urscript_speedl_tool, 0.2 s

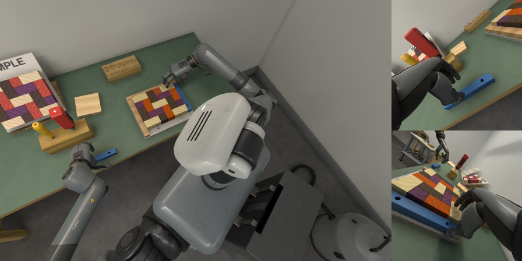R -27 847 624, -30 95 -12, -87 -32 -37, 60, tips 16 8 123, 27 84 125, 6 85 125, -13 40 66. L -344 839 233, -5 99 12, 47 13 -87, 33, tips 17 -22 123, 26 -71 125, 6 -71 124, -13 -40 67. Base. Camera 905, 9 91 40, 99 -10 0

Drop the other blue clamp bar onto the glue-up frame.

speedl(in_tool([-0.001, -0.014, -0.010, 0.00, 0.00, 0.00]), a=5) # right
rq_move(96) # right
set_thumb([0.000, 0.000, 0.000]) # right
set_index([0.000, 0.000, 0.000]) # right
set_middle([0.000, 0.000, 0.000]) # right
set_ring([0.000, 0.000, 0.000]) # right
speedl(in_tool([0.000, 0.000, 0.000, 0.00, 0.00, 0.00]), a=5) # left
rq_move(166) # left
set_thumb([0.000, 0.000, 0.000]) # left
set_index([0.000, 0.000, 0.000]) # left
set_middle([0.000, 0.000, 0.000]) # left
set_ring([0.000, 0.000, 0.000]) # left
set_base([0.000, 0.000, 0.00])
